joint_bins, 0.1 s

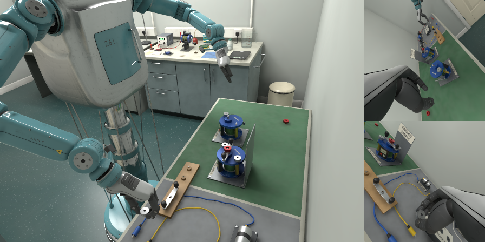R joints 36 68 -70 90 48 -24 30, 437 -406 116, 0 0 -100, 98 19 0, 16, tips 15 29 124, 24 60 125, 6 59 125. L joints 44 67 -64 104 73 -35 -39, 459 298 210, 31 14 -94, -42 91 0, 11, tips 16 -28 124, 16 -65 125, 6 -43 74. Torso joints 491. Base. Camera 751 -717 656, -41 74 -53, 90 43 -9

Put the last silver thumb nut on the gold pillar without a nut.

134 126 124 130 139 128 110 2 128 128 128 128 128 128 128 128 128 128 128 128 128 128 128 128 29 128 128 128 128 128 128 128 128 128 128 128 128 128
